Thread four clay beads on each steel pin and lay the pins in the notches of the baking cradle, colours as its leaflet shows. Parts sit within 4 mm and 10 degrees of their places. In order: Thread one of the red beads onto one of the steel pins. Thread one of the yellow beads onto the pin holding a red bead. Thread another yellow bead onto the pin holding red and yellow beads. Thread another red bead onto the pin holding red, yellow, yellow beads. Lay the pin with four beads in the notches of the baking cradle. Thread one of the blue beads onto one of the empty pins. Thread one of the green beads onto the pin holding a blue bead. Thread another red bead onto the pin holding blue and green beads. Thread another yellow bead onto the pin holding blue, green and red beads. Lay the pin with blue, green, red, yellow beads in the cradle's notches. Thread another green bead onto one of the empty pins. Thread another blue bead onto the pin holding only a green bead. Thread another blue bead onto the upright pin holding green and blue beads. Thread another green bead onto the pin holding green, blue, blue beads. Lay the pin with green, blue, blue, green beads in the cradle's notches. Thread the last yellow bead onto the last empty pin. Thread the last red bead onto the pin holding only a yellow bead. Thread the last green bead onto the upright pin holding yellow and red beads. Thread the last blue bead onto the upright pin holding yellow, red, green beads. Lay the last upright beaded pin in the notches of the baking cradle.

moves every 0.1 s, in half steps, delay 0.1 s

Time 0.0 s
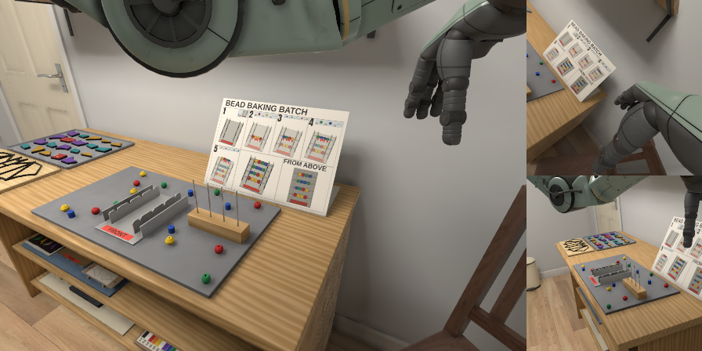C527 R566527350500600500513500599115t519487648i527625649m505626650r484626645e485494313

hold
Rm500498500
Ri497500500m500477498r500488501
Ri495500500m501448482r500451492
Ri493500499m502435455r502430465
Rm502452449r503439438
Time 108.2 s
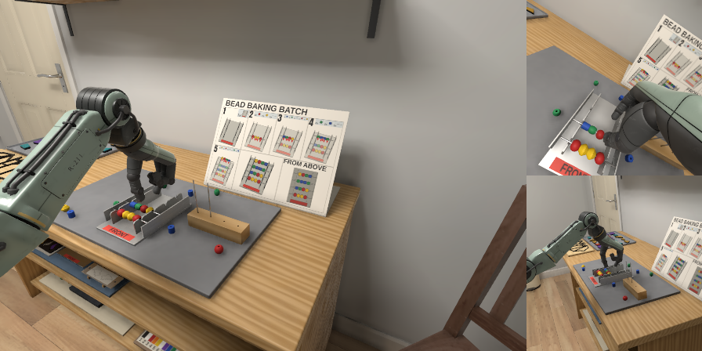C527 R431588401482598495547513587018t519531648i520582650m508553590r487549579e406563299

R578502558508520497500
R578506558511526496500
R578508558511528494500
R578512558511528494500
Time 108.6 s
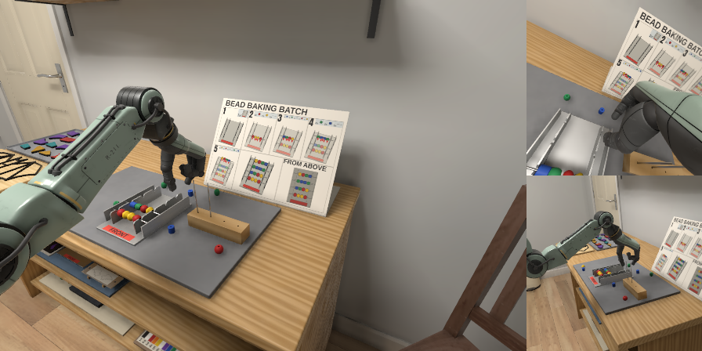C527 R448588415484599503560508579018t519531648i520582650m508553590r487549579e412559310

R578520556511524494500
R573528554511520494500
R554538541
R534540525
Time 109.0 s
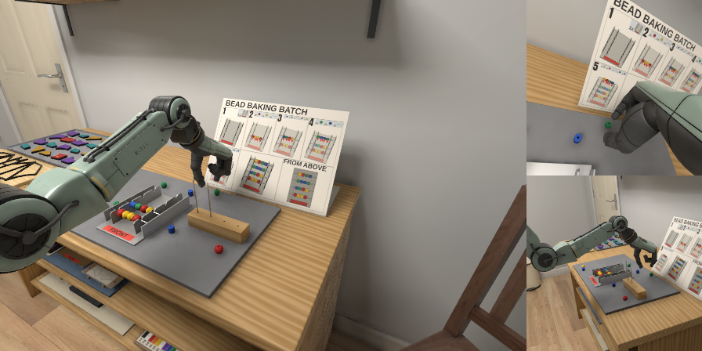C527 R465593427487599511572501569018t519531648i520582650m508553590r487549579e418554319

R516526509
hold
R497502499502502499500
hold
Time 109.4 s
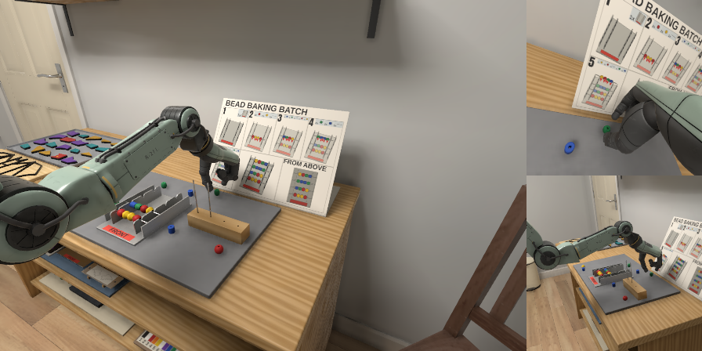C527 R468598429488599512573500569018t519531648i520582650m508553590r487549579e420553321

hold
R500520500t500502500
R500538500t500505500i500497500
R498530501
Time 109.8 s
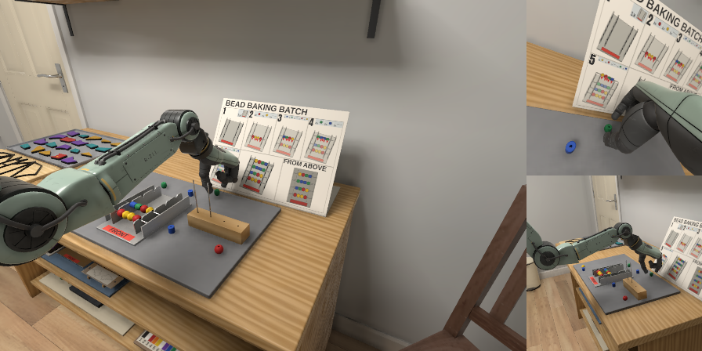C527 R468601429488598512573501568017t519531648i520582650m508553590r487549579e420553321

R500512500t500504500
Rt500503500i500497500
R499502498t500503500i500497500
Rt500503500i500497500
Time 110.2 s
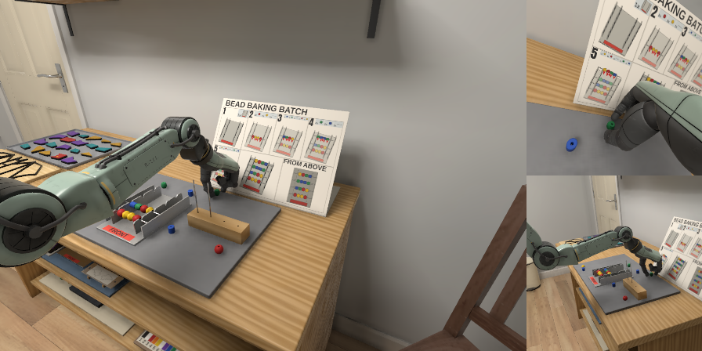C527 R468604429488598513573500568011t520536649i520579650m508553590r487549579e420553321

Rt500504500i500496500
Rt500504500
Rt500505500i501496500
Rt500505500i501496500
